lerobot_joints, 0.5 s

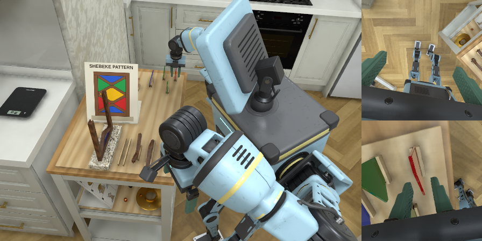R joints 87 130 -110 79 109 -60 63, -37 -770 926, 0 0 -100, -86 51 0, 30. L joints 146 30 -94 91 -53 105 -115, 402 141 1324, 1 -1 -100, 0 -100 1, 110. Torso joints 489. Base. Camera 578 457 1919, -34 -62 -71, -90 44 4
{"right_j1.pos": 87.0, "right_j2.pos": 129.9, "right_j3.pos": -110.1, "right_j4.pos": 79.4, "right_j5.pos": 109.4, "right_j6.pos": -60.2, "right_j7.pos": 63.2, "right_grip.pos": 28, "left_j1.pos": 146.2, "left_j2.pos": 30.4, "left_j3.pos": -94.2, "left_j4.pos": 91.2, "left_j5.pos": -53.2, "left_j6.pos": 105.2, "left_j7.pos": -115.3, "left_grip.pos": 100, "t1.pos": 489.1, "forward.pos": 0.0, "left.pos": 0.0, "turn_left.pos": 0.0}

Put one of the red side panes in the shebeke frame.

{"right_j1.pos": 87.9, "right_j2.pos": 129.0, "right_j3.pos": -111.9, "right_j4.pos": 78.7, "right_j5.pos": 109.3, "right_j6.pos": -59.1, "right_j7.pos": 63.1, "right_grip.pos": 0, "left_j1.pos": 146.2, "left_j2.pos": 30.4, "left_j3.pos": -94.2, "left_j4.pos": 91.2, "left_j5.pos": -53.2, "left_j6.pos": 105.2, "left_j7.pos": -115.3, "left_grip.pos": 100, "t1.pos": 489.1, "forward.pos": -0.1, "left.pos": -0.1, "turn_left.pos": 0.0}
